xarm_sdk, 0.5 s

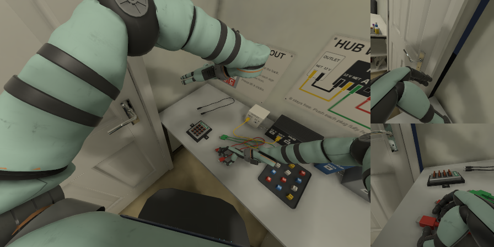R 371 -111 1, -47 64 -61, 80 59 0, 17, tips 14 19 90, 14 60 91, 5 38 63. L 542 65 356, 77 39 -51, 56 -80 24, 81, tips 13 10 103, 18 -89 104, 3 -90 105. Base. Head 11 49. Camera 108 13 617, 59 13 -80, 19 -98 -2
right.set_servo_cartesian([371.4, -111.2, 1.1, 179.6, -52.7, 126.8])
right.set_gripper_position(183)
right.move_thumb(13.9, 18.9, 90.4)
right.move_index(14.0, 60.0, 91.5)
right.move_middle(4.9, 37.7, 63.5)
left.set_servo_cartesian([542.2, 65.2, 355.8, 155.1, -56.1, 56.1])
left.set_gripper_position(850)
left.move_thumb(12.7, 10.4, 103.3)
left.move_index(17.8, -89.1, 104.2)
left.move_middle(3.4, -89.5, 105.2)
base.move(0.0, 0.0, 0.0)
head.move(11.0, 48.7)

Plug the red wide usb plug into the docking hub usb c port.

right.set_servo_cartesian([370.9, -111.1, 0.8, 179.7, -52.9, 126.6])
right.set_gripper_position(103)
right.move_thumb(13.9, 23.9, 90.4)
right.move_index(14.0, 55.1, 91.5)
right.move_middle(4.9, 36.8, 62.8)
left.set_servo_cartesian([541.5, 64.9, 356.2, 155.1, -56.1, 56.1])
left.move_thumb(12.7, 10.3, 103.3)
left.move_index(17.8, -89.0, 104.3)
left.move_middle(3.4, -89.5, 105.3)
